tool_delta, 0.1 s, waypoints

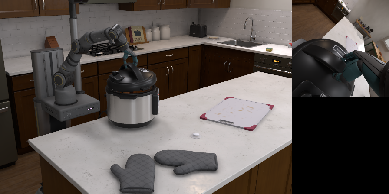R -92 423 1742, -12 99 -5, 87 13 47, 23, tips 13 21 104, 19 58 104, 4 56 104. Base. Camera 753, 0 33 95, 100 0 0

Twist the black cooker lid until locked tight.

R499496499500500499486t502519493i499487496m500499500 B500501500
